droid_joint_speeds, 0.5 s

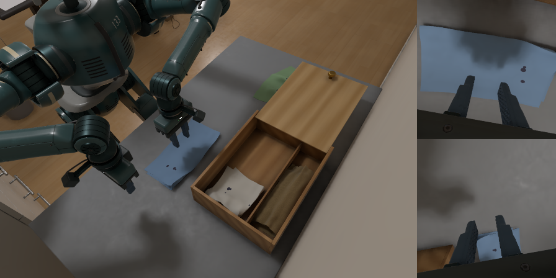R joints 120 53 -114 106 -73 86 136, 441 -257 124, 0 0 -100, -100 -2 0, 28. L joints 109 6 -107 91 -74 75 80, 426 -40 68, 5 1 -100, -1 -100 -1, 36. Torso joints 258. Base. Camera 833 -355 739, -40 43 -80, 79 62 -6

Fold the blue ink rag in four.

[0.01, 0.02, 0.00, 0.00, 0.00, 0.01, -0.02, 0.75, 0.00, -0.02, -0.01, -0.02, 0.01, 0.00, 0.08, 0.68, 0.000, 0.000, 0.000, 0.000]
